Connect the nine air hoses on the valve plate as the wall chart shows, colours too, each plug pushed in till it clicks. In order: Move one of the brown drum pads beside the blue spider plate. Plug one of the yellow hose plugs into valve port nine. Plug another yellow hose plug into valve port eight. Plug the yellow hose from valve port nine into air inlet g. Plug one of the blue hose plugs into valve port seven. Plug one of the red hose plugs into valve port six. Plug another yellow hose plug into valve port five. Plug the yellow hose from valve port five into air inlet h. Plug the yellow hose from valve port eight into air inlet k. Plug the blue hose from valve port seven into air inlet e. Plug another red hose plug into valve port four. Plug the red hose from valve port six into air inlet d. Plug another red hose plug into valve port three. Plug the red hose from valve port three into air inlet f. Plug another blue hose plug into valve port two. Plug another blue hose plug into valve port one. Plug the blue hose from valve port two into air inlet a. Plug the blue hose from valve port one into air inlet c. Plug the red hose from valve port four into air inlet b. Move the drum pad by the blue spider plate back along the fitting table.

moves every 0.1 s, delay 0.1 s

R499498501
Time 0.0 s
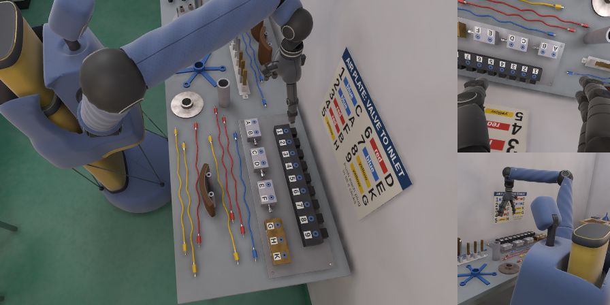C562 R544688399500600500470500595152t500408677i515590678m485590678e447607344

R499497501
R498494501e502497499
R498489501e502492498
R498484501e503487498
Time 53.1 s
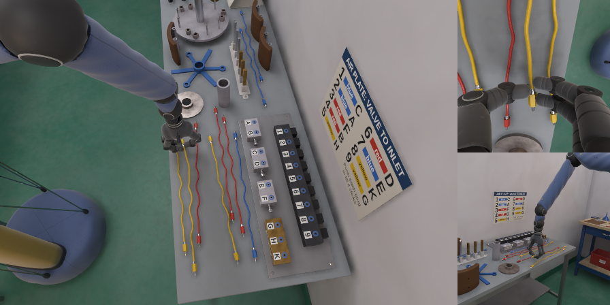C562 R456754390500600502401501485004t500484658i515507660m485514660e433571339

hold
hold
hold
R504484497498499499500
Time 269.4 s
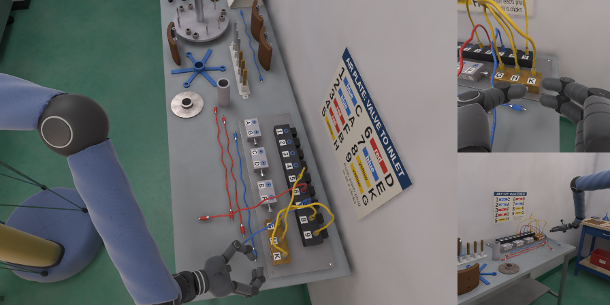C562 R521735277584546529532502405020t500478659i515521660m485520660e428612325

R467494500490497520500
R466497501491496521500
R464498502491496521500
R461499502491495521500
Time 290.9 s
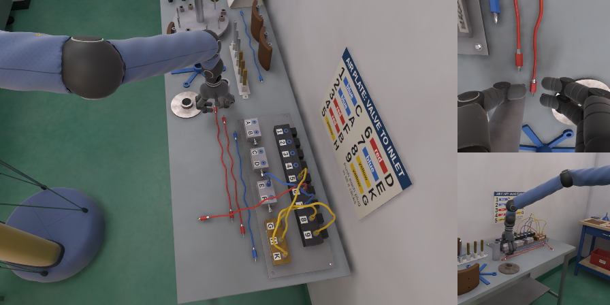C562 R487751434499600509401500488021t500478658i515521660m485521660e433606351

hold
R499499499
R499499499
hold
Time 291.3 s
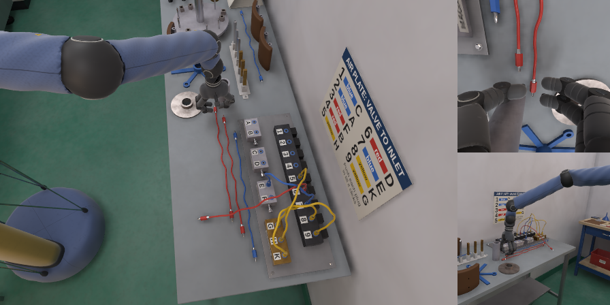C562 R487751434499600509401500488021t500478658i515521660m485521660e433606351

hold
R499509500
R499519502
R499519502
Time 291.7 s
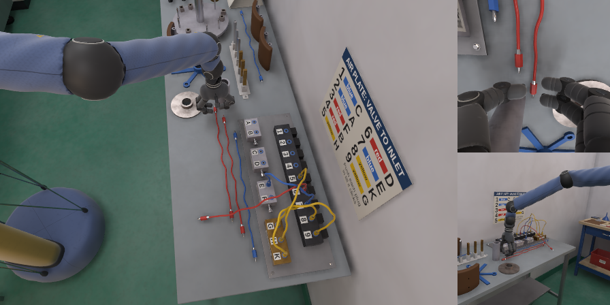C562 R487755435499600509401500487021t500478658i515521660m485521660e433608351

R499511501
R499508499
R498507499
R497507500
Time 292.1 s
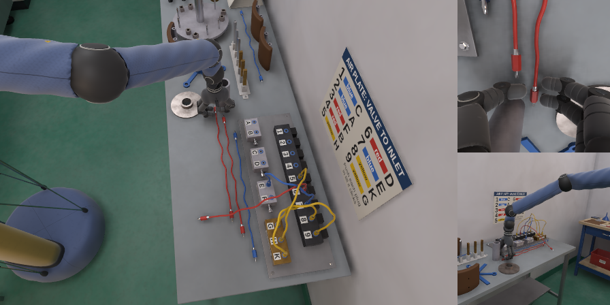C562 R488761435499600509401500488021t500478658i515521660m485521660e432613354

R498505500
R499502499
Ri500500501
hold
Ri500500502
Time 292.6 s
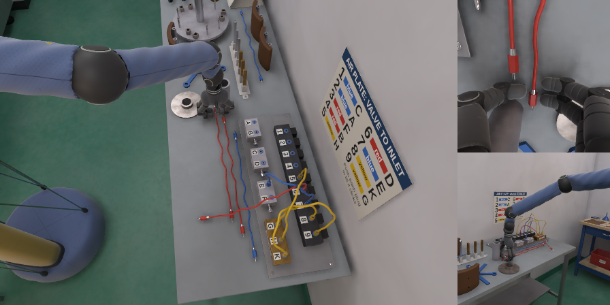C562 R487763436499600508401500488021t500478658i515520659m485521660e432616355

Rt500504500i500497501m500496500
Rt500505500m500495500
R499500499i500496501
Rt500503500i500497501m500495500
R499500499t500503500i500497501m500495500
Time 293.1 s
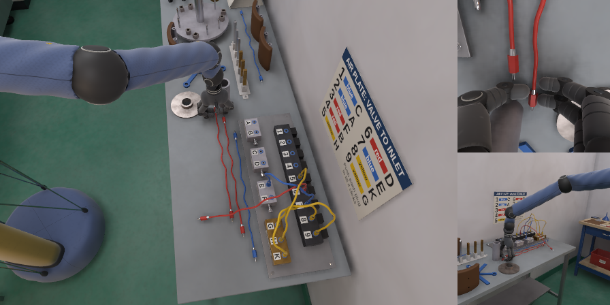C562 R487763436499600508401500488011t500482658i515516659m485516660e432616355

Ri500497501m500495500
Rt500498501i500497502m500501500
Ri500497502m500501500
Ri500497502
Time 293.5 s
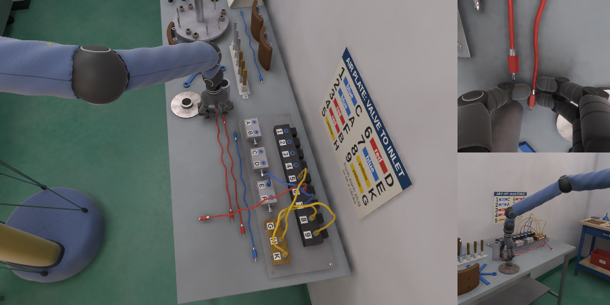C562 R487763436499600508401500488008t500483658i515513659m485514660e432616355

Ri500496501
Ri500496501
Ri500496501
Ri500497501
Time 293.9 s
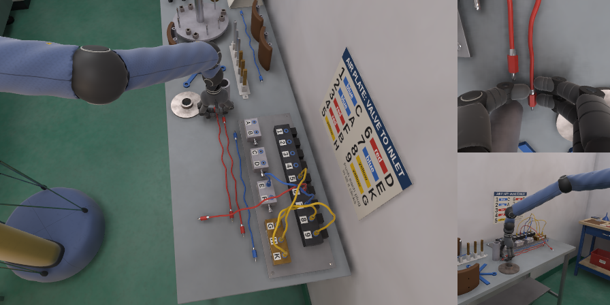C562 R487763436499600508401500488007t500482658i515508659m485515660e432616355

R499498499i500496501
R499494499
R500490499t500501500i500499501
R499485499t500505498i500499499m500496499
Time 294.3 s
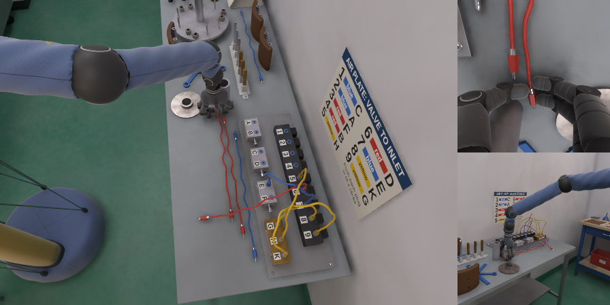C562 R487762436499600508401500488006t500481659i515505660m485515660e432615355

R498480499t500506497i500498498m500496498
R498479499t500505498m500496498
R499486499t500502502i500498501m500498501
R499495499t500503502m500497501
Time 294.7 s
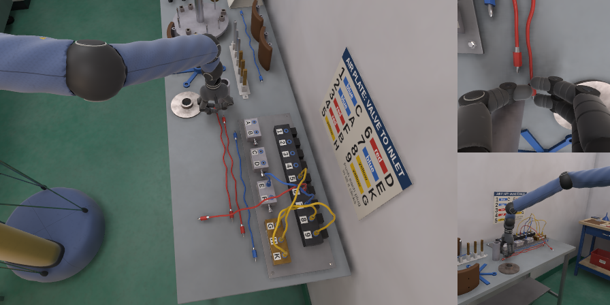C562 R487755436499600509401500488000t500487657i515504659m485511659e432610352

Rt500504501i500503501m500497501
Rt500501500i500503500m500499500
Rt500501499i500501499m500499499
Rt500498500i500503500m500503500
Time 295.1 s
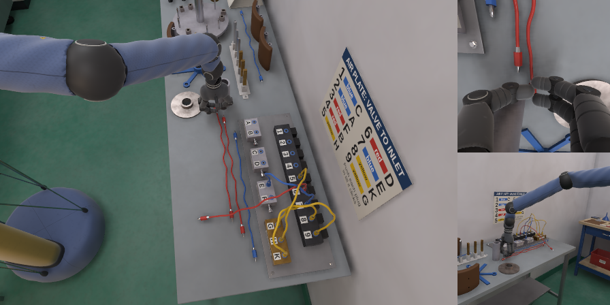C562 R487755436499600509401500488000t500489658i515506660m485509660e432610352

R498497499t500493500i500510500m500508500
Rt500489501i500514501m500511501
Rt500491500i500512500
hold
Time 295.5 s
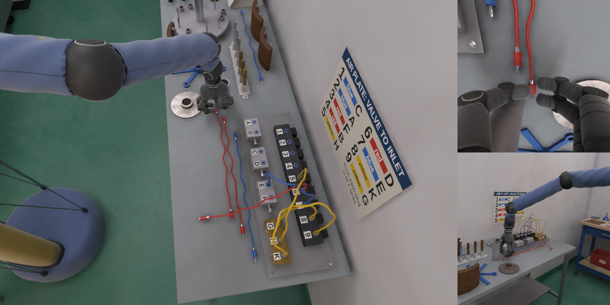C562 R487754436499600509401500488012t500481659i515516660m485517660e432609352

hold
Rm500501500
hold
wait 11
R501508499501493500500
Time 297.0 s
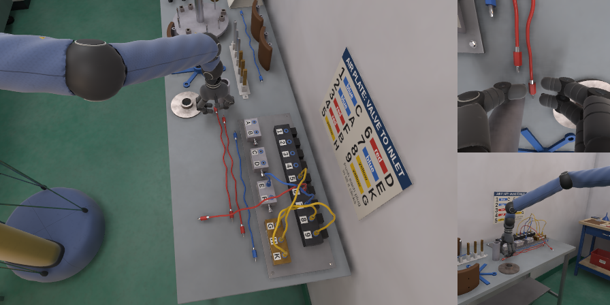C562 R487754436499600509401500488020t500478658i515520660m485520660e432609352

R503518500501487500500
R501518501501490500500
R500511501
R498506500
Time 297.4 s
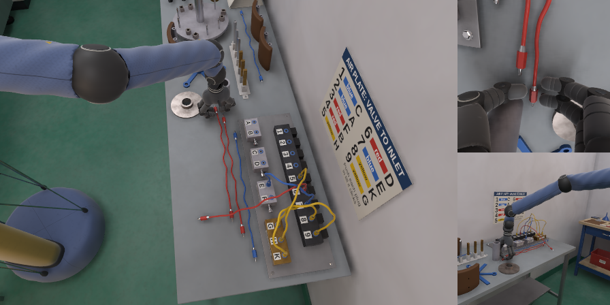C562 R488762436497599510403500475020t500478658i515520660m485520660e432615355

R498503499
R498502498i500501501
hold
R499501499i500502503
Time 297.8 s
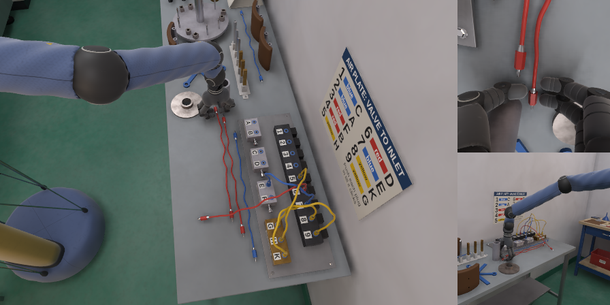C562 R488763436497600510403500475019t500478658i515519658m485520660e431617356

hold
Rt500504501i500498503m500495500
R499499499i500497502
R498498499t500504501m500495500
Rt500504500i500496501m500495500
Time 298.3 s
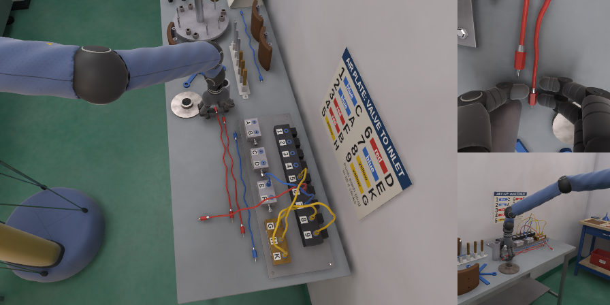C562 R488763436497600509403500475012t500482659i515517659m485516660e431617356

Ri500496501m500495500
Rt500498500i500496501m500499500
Rt500498500i500496501m500500499
Ri500496501
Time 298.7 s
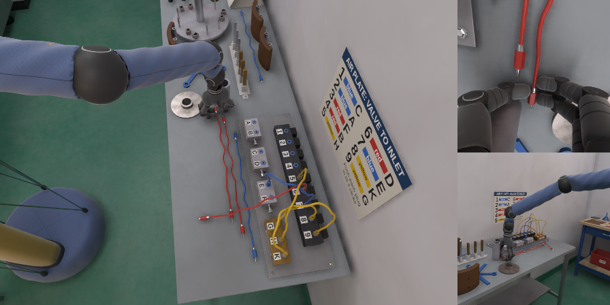C562 R487763436497600510403500475008t500482659i515513659m485514661e431616355

Ri500496501
Ri500496501
Ri500496501
Ri500496501
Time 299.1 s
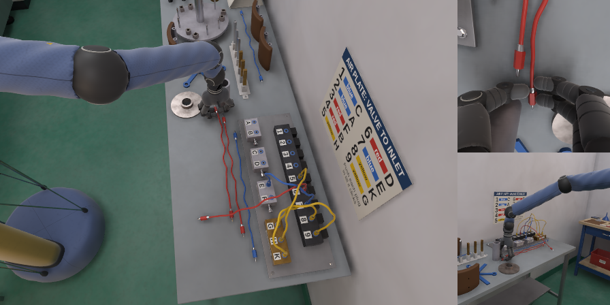C562 R487763436497600510403500475007t500482659i515508660m485514660e431616355

Ri500496501
R499497499t500503499i500499500m500499500
R499493499t500505498i500499499m500497499
R499489499
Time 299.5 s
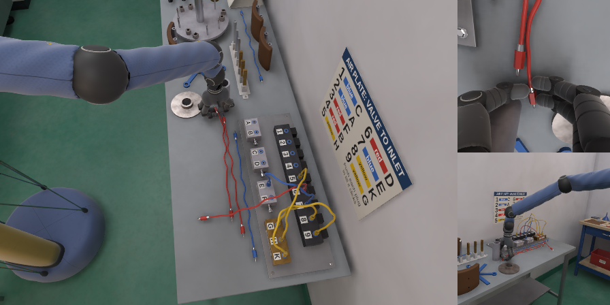C562 R487762436497600510403500475006t500482659i515506660m485514660e432616355

R499484498t500505498i500498498m500496498
R499480498i500497498
R499480499
R499486499i500496498
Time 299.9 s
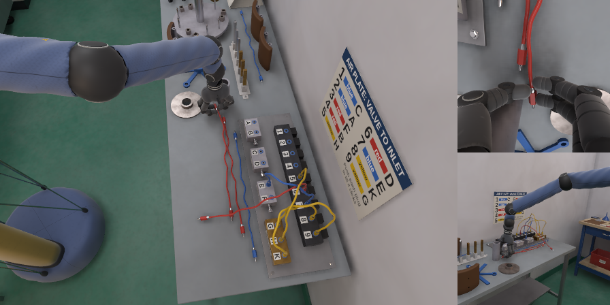C562 R488756436498599510403500475004t500484658i515507660m485514660e432612353

Rt500504498
hold
Rm500496498
hold
